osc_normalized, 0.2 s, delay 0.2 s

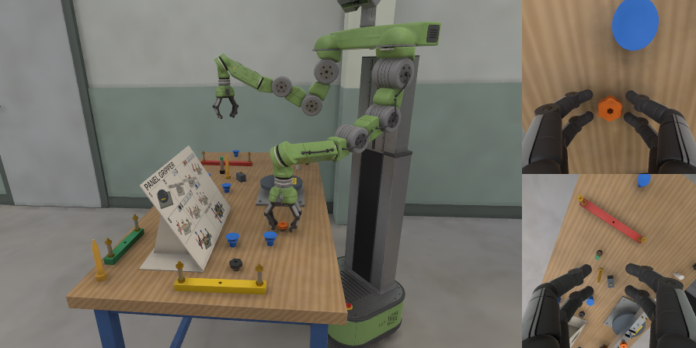R 491 -480 303, 0 0 -100, -100 7 0, 48, tips 19 -32 147, 18 32 147, -18 32 147, -18 -32 147. L 585 229 23, 0 0 -100, 73 -69 1, 46, tips 18 31 146, 18 -31 146, -18 -31 146, -18 31 146. Base. Camera 1126 1099 572, -44 -84 -33, -88 47 -2

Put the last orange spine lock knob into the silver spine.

[0.000, 0.000, 0.000, 0.000, 0.000, 0.000, 0.23, 0.000, 0.000, 0.000, 0.000, 0.000, 0.000, 0.000, 0.000, 0.000, 0.000, 0.000, 0.000, 0.000, 0.000, 0.000, 0.000, 0.000, 0.000, 0.69, 0.000, -0.040, 0.000, 0.000, 0.037, 0.000, 0.000, 0.037, 0.000, 0.000, -0.037, 0.000, 0.000, 0.000, 0.000]
